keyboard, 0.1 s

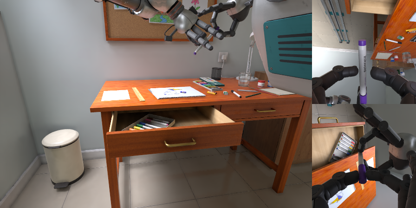R 222 -62 686, -74 67 -13, -66 -75 -11, 7, tips 0 -16 129, 23 78 145, 0 9 131, -23 78 145. L 181 -7 676, 70 70 12, -18 0 98, 18, tips 0 19 129, 23 -103 129, 0 -16 131, -23 -102 129. Base. Camera 1013, 0 32 95, 100 0 0

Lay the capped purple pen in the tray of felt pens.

R> x7 thumb 0 -1 1 middle 0 1 2 L> l1 x10 thumb 0 -1 0 middle 0 2 0
